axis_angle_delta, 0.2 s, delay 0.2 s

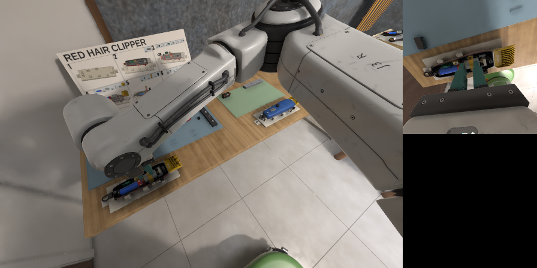R 714 242 911, 0 0 -100, -5 -100 0, 18. Base. Head -28 54. Camera 507 161 1306, 51 -27 -81, -47 -88 0

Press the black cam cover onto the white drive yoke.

position: 3.2 4.6 1.0; rotation: 0.00 0.00 -1.00 42.4; gripper: 4.0
base: 0.0 0.0 0.0
